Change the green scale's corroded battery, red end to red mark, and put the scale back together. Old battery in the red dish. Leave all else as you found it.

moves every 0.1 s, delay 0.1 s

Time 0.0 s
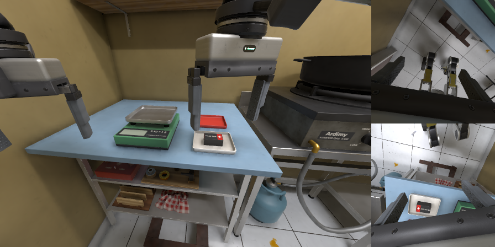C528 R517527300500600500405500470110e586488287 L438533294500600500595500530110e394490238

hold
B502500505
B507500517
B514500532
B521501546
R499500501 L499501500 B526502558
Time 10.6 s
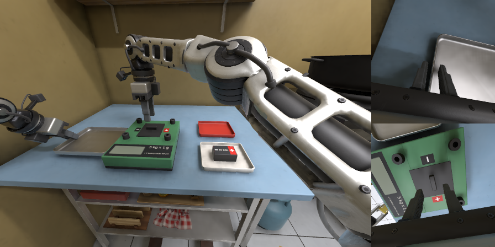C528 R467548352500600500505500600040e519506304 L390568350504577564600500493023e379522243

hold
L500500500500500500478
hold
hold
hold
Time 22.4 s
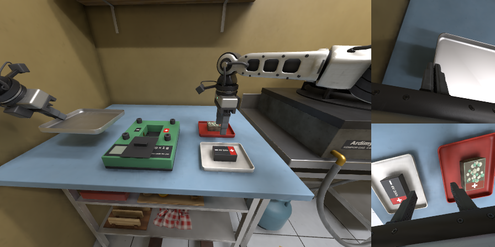C528 R532559350500600501505499600068e586506302 L390546349504577564600500494003e380520244

R498500455499500500504e518498486
R499500464e514500489
R499500474e509500493
R499500486e504500496
hold
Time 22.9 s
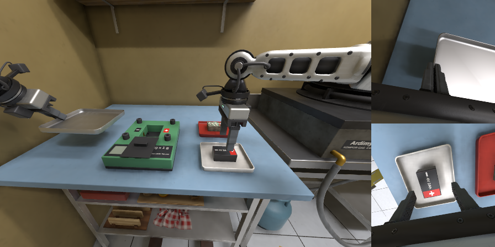C528 R531558329501600501505499600072e595505295 L391546349504577564600500494003e380520244

hold
hold
R499512498499500500496
R499525497500501500487
R500527498
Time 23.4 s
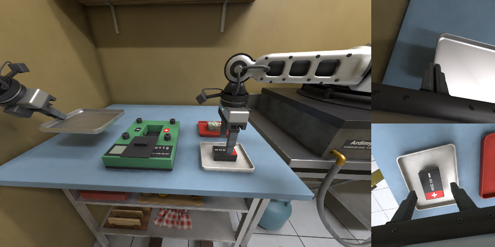C528 R531562328501600500505500600059e595505295 L391546349504577564600500494003e380520244

R500521499500500501500
R499512499
R500504499
hold
R500500501500500500460
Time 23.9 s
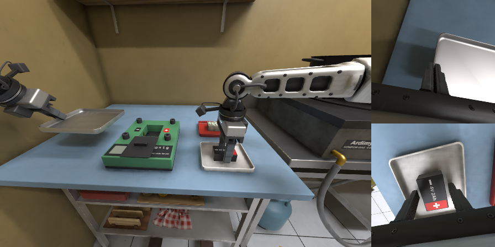C528 R531569327500600500505500600059e596508297 L391546349504577564600500494003e380520244

R500500501500500500460
R500500500500500500460
R500500500500500500490
R499497500500500500490
R493485502500500500490
R485472505e485483502
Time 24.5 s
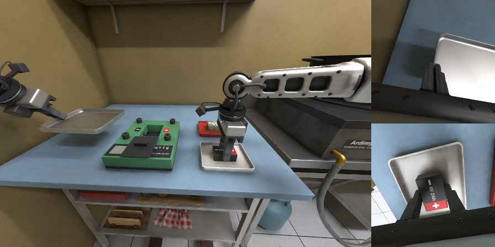C528 R530569327500600500505500600044e595508297 L391546349504577564600500494003e380520244

R474468510
R464471514
R458477516
R455481517
R454485517
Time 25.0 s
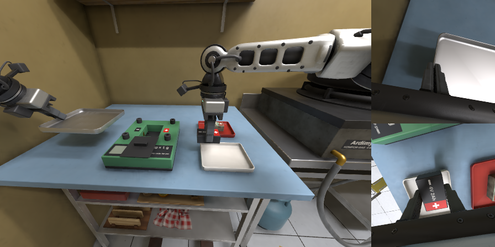C528 R515555334500600500505500600044e579499302 L391546349504577564600500494003e380519244

R454488518
R453491519e448497508
R452495518
R452498518
R453500519
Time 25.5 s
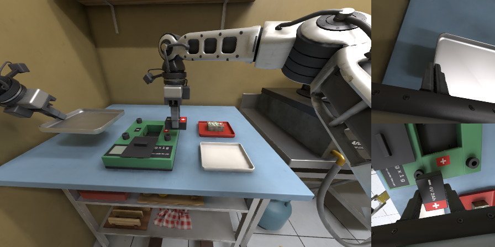C528 R491549343500600499505501600044e551497308 L391546349504577564600500494003e380520244

R457502518
R463505515
R477512510
R490517505
R498511503
